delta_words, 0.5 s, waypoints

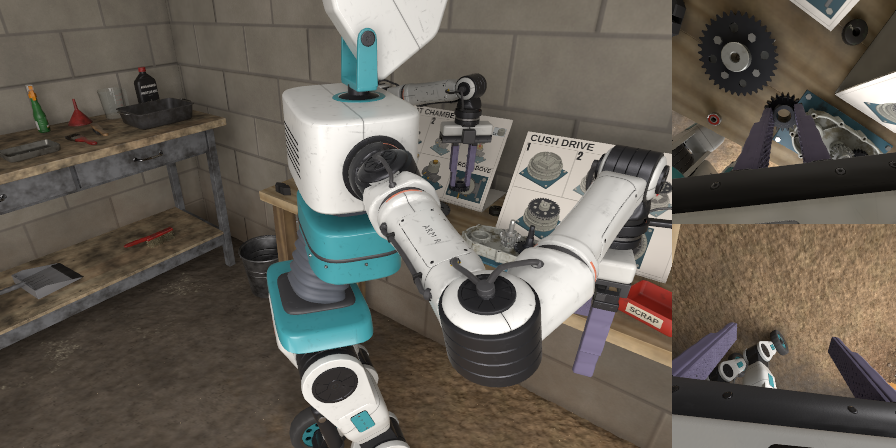R 355 468 509, 0 100 0, -42 0 -91, 128. L 334 485 1158, -1 100 1, 100 1 -2, 29. Base. Camera 1460, -2 47 88, 100 3 0

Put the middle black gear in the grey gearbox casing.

R right 0 tipaway 0 L right 117 down 3 near 160 tipnear 1 cw 12 close 29 B500500500
